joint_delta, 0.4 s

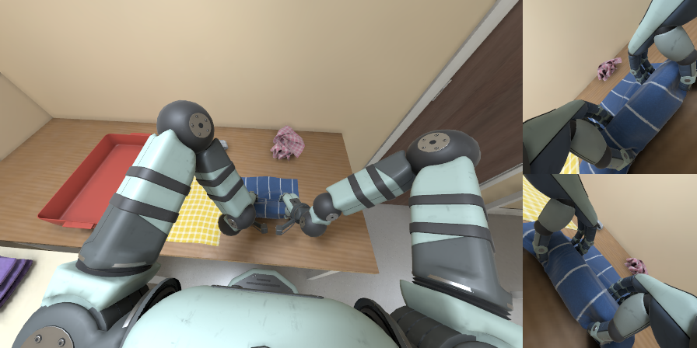R joints 106 18 39 131 25 58 -16, 403 -55 22, 10 16 -98, 96 25 14, 47, tips 13 9 105, 18 70 105, 4 66 106, -10 63 102. L joints 112 -8 35 132 55 56 43, 397 59 25, 14 -13 -98, -99 6 -15, 48, tips 13 -6 105, 18 -66 106, 4 -68 106, -11 -63 102. Torso joints 719. Base. Head 5 55. Camera 125 6 642, 57 5 -82, 9 -100 0

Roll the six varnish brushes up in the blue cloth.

R502500501500504497502484t500508499i500494499m500497499r500500500 L499505497499487498485482t500489500i499503499m499505500r500501500 T499 B500500500
